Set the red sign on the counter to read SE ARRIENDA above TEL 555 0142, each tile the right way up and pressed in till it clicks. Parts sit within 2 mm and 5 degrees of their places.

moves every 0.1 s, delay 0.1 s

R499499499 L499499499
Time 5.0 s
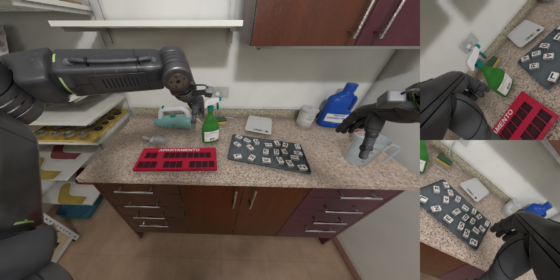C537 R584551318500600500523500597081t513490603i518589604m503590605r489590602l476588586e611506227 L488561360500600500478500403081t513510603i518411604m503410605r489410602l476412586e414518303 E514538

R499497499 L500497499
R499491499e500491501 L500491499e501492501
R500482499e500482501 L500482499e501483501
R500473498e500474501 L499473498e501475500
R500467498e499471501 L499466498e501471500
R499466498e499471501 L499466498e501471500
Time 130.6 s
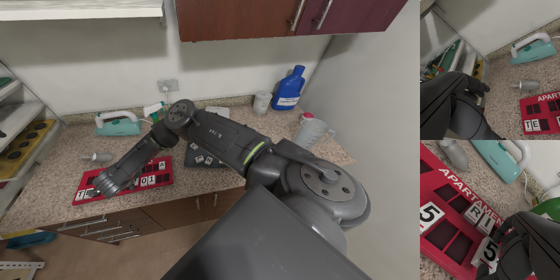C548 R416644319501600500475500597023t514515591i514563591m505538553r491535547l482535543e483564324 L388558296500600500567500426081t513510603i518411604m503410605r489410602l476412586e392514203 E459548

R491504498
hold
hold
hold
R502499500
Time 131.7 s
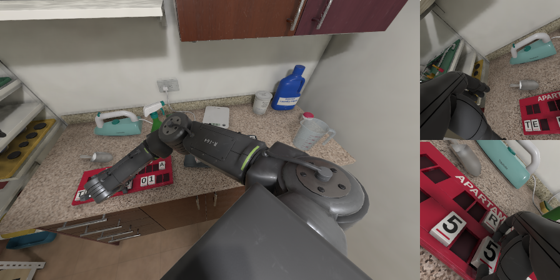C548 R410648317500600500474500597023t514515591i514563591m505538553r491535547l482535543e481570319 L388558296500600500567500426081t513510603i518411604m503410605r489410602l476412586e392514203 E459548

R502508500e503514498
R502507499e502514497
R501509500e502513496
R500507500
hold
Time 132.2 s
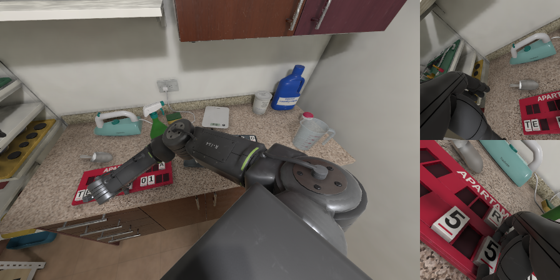C548 R410650318500600500474500597023t513515590i513563591m505538553r491535547l482535543e481575319 L387557296500600500567500426081t513510603i518411604m503410605r489410602l476412586e392514203 E459548

hold
hold
R501501500t500508499i501492498
R501498500t501500500i500499500e499495501
R501497500t500499500i500501500e498494501
R501497500t499498500i500502500
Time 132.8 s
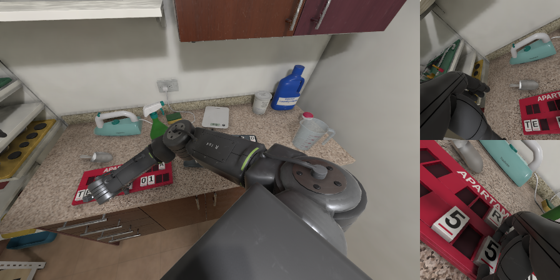C548 R410650318500600500474500597023t513515590i513564591m505538553r491535547l482535543e482576319 L387558296500600500567500426081t513510603i518411604m503410605r489410602l476412586e392515204 E459548

R501497500t500498500i500502500
R501495500t500497500i500503500
R501489500t500495501i499505500m500499503r500499503l500500501e497490501
R503483500500499500500t499496501m500498506l501498503e498479505
R512479503500496500500t500498501m500498506r500498504l500498504e504472514
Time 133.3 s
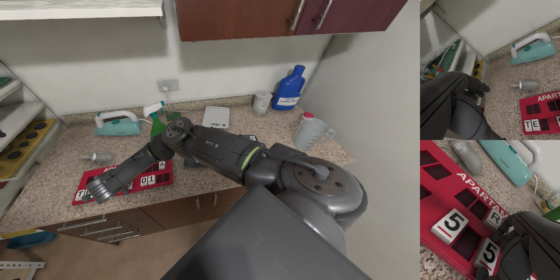C548 R410648317500600500474500597029t513511591i513568591m505538553r491535548l482535543e482573319 L388557296500600500567500426081t513510603i518411604m503410605r489410602l476412586e392514203 E459548

R524480507500492500500m500500505r500500505l500499502e515471524
R541485512500487500500m500500504r500500504l500500501
R555491517500481500500i500500501l501500501
R568496520500477499500m500500502r500500502
R575499522500474499500l500500501
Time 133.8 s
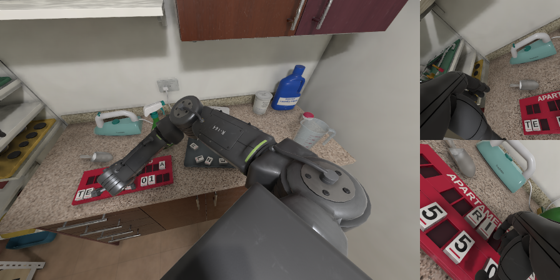C548 R421641321499600501461499592032t513509592i513570591m505536561r492534554l482533547e490562331 L388557296500600500567500426081t513510603i518411604m503410605r489410602l476412586e393514203 E459548

R578500522500473499500l500500501
R579500522499473500500l500500501e592490531
R579500521499473500500l500500501e602500521
R579499521499473499500l500500502e611504510
R579500521500472499500e614507496
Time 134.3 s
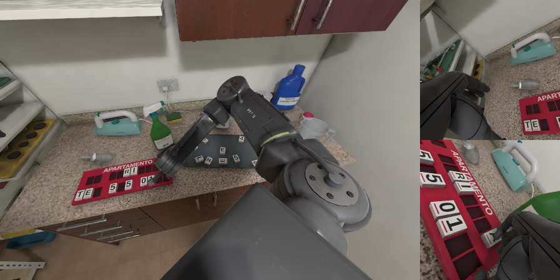C548 R452641331500600500430499571032t513509592i513570592m505536562r492534555l482533549e524557346 L388557296500600500567500426081t513510603i518411604m503410605r489410602l476412586e392514203 E459548

R579500522500472500500e610505482
R578503522500472500500e602500472
R577505522500473500500e588497465
R570506520500475500500e569496465
R563506519500478500500
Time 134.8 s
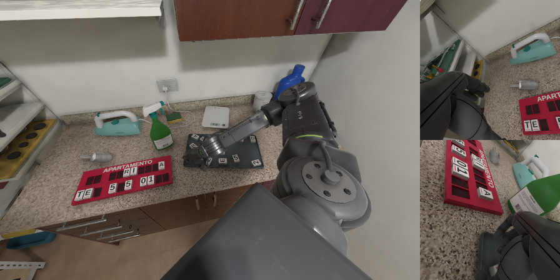C548 R484642340500600500407500537032t513509592i513570592m505536562r492534556l482533550e569559340 L387557296500600500567500426081t513510603i518411604m503410605r489410602l476412586e391514203 E459548

R557507517500480500500
R554508517500481500500
R549509515501482500500
R539508511501485501500
R527507506500489501500
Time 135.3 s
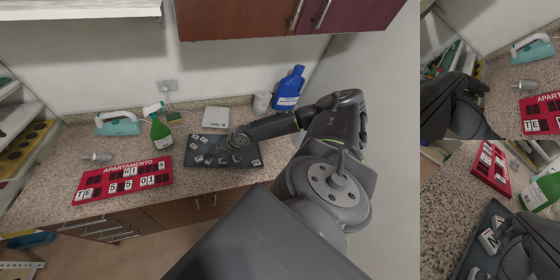C548 R511646349500600500400500507032t513509592i513570592m505536562r492534556l482533550e589557327 L387557296500600500567500426081t513510603i518411604m503410605r489410602l476412586e391514203 E459548

R514504503
R505502501500497500500
hold
hold
R500499498
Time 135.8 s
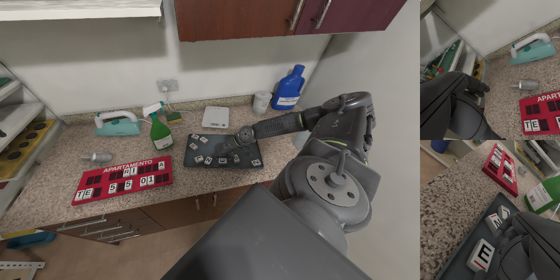C548 R516648351499600500400499499032t513509592i513570592m505536562r492534556l482533550e589557326 L387557296500600500567500426081t513510603i518411604m503410605r489410602l476412586e391514203 E459548

Rt500501499i500499499
R500504498t500505499i500495499
R500511498
R500513498i500495500
Rt501504500i501495500
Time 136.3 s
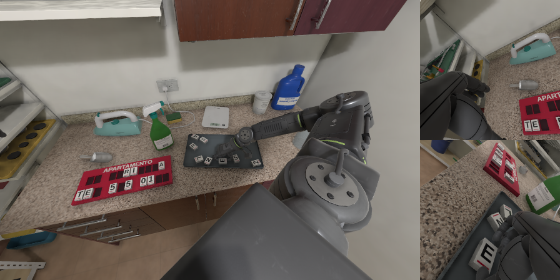C548 R516650351500600500400500499026t513513591i513566591m505536562r492534556l482533550e589557327 L387557296500600500567500426081t513510603i518411604m503410605r489410602l476412586e391514203 E459548

Rt501504500i501495500
Rt500500499i500499500
Rt500506499i501494498m500500498r500500498l501500499
Rt501512497i502488496m500500497l501500498
Rt501515496i502485494r500500497
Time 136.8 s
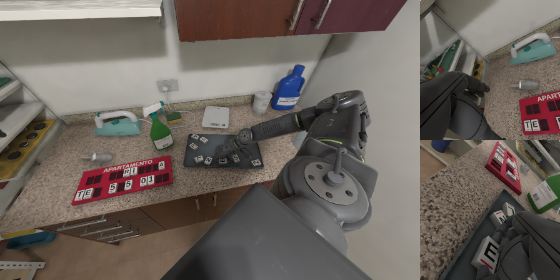C548 R516651351500600500400500499023t513514590i514563591m505536561r492534555l482533550e587558328 L387557296500600500567500426081t513510603i518411604m503410605r489410602l476412586e391514203 E459548

Ri502486495m500500497l501500498
Rt501516496i502484495m500500497r500500498l500500498
Rr500500498l500500498
R500497499m500500497r500500498l500500498
R500490499
R496482499500501500500m500500498r500500498l500501498
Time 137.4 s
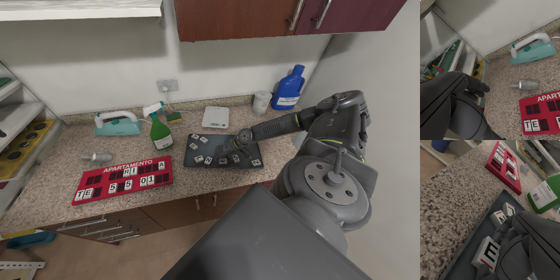C548 R516651351500600500400500499022t513515591i514563591m505536557r492533551l482533546e587558328 L387557296500600500567500426081t513510603i518411604m503410605r489410602l476412586e391514203 E459548

R487478497500505500500m500500498r500500498
R475479495500510499500
R460483493500515499500
R448486492500520499500m500501499r500501499l500501499e476504521 Le500500501
R439491491500523500500e465508527
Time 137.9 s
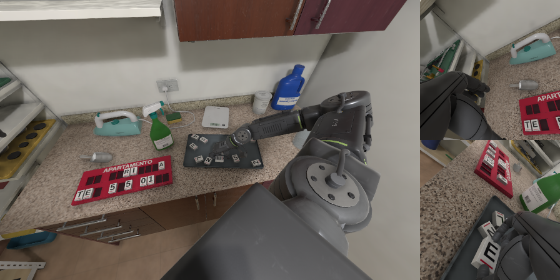C548 R509644350501600500400501508022t513515591i513563592m505536554r492533549l482534544e588557328 L387557296500600500567500426081t513510603i518411604m503410605r489410602l476412586e391514203 E459548

R433495490500526501500
R427497490501529502500
R422497489501531502500r500501499l500500499
R419498488501532502500
R418498488501533501500e413529521
